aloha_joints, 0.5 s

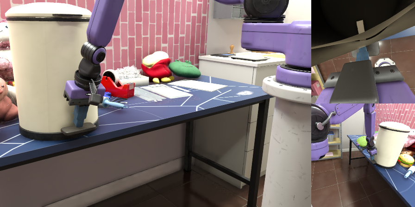R joints 57 -47 60 98 -76 8 109, 526 -226 63, 32 -19 -93, -69 -72 -9, 0. Camera 203 514 335, 13 -95 -27, -99 -14 2
[1.000, -0.815, 1.047, 1.706, -1.327, 0.133, 1.902, 0.00]

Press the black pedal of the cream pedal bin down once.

[1.055, -0.884, 1.148, 1.635, -1.545, 0.133, 2.135, 0.00]
